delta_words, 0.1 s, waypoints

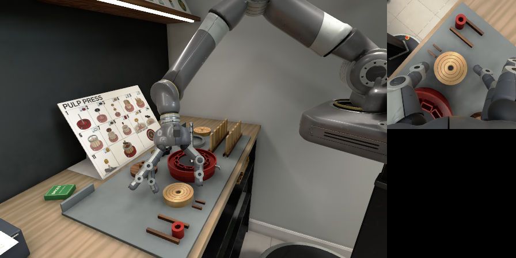R -55 368 532, 11 87 -49, -98 0 -22, 106, tips 0 -66 176, 30 123 159, 0 64 178, -30 125 157. Base. Camera 429, -1 35 94, 100 2 0

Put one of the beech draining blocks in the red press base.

R down 7 tipaway 0 close 1t500500500i500502498m500499500r500500500 B500500500
